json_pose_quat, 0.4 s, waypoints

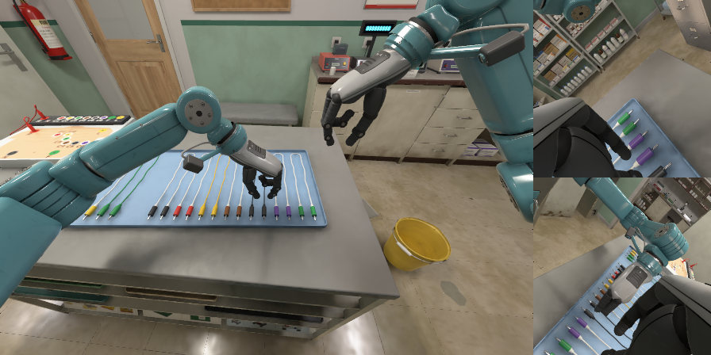R 494 -139 214, -2 -1 -100, 1 100 -1, 10, tips 15 29 125, 15 65 125, 7 43 74. L 482 7 74, 0 0 -100, 0 100 0, 7, tips 15 -31 124, 15 -63 126, 6 -43 74. Base. Head 0 43. Camera 203 0 388, 73 0 -68, 0 -100 0
{"right": {"position": [0.494, -0.139, 0.214], "rotation": [0.008, -0.003, -1.000, 0.003], "gripper": 0.010, "thumb": [0.015, 0.029, 0.125], "index": [0.015, 0.065, 0.125], "middle": [0.007, 0.043, 0.074]}, "left": {"position": [0.482, 0.007, 0.074], "rotation": [0.001, -0.001, -1.000, -0.002], "gripper": 0.007, "thumb": [0.015, -0.031, 0.124], "index": [0.015, -0.063, 0.126], "middle": [0.006, -0.043, 0.074]}, "base": [0.000, 0.000, 0.000], "head": [0.001, 0.751]}

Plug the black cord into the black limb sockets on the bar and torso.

{"right": {"position": [0.495, -0.138, 0.215], "gripper": 0.011, "thumb": [0.015, 0.028, 0.124]}, "left": {"position": [0.480, 0.007, 0.066], "rotation": [-0.001, -0.002, -1.000, -0.001], "middle": [0.006, -0.044, 0.074]}, "head": [0.003, 0.749]}
